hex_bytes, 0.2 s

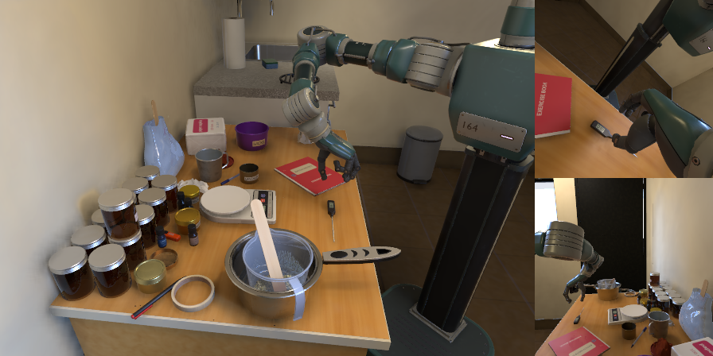R 185 469 809, 0 100 0, 100 0 1, 42, tips 15 18 124, 24 75 125, 6 75 125, -10 40 66, -22 39 59. Camera 584, 0 51 86, 100 -1 0

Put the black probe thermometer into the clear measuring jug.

85181A9A37F97EE91D90C800800800800800800800800800800800800800800800
